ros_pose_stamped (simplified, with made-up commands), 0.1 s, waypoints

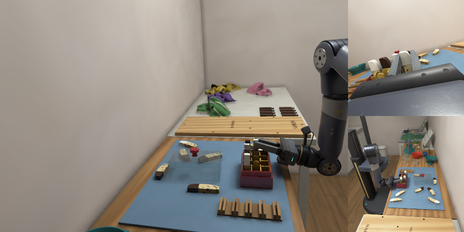R 430 -291 100, 96 10 28, 10 -99 0, 25. Base. Camera 360 604 463, 37 -89 -27, -93 -36 -8
pose: {position: {x: 0.4296, y: -0.2915, z: 0.0997}, orientation: {x: -0.601, y: -0.031, z: -0.798, w: 0.041}}
gripper: {position: 0.0251}
base: {forward: 0.0000, left: 0.0000, turn_left: 0.000}

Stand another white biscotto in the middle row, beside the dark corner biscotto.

pose: {position: {x: 0.4296, y: -0.2915, z: 0.0957}, orientation: {x: -0.601, y: -0.033, z: -0.798, w: 0.034}}
gripper: {position: 0.0231}
base: {forward: 0.0004, left: 0.0005, turn_left: 0.000}
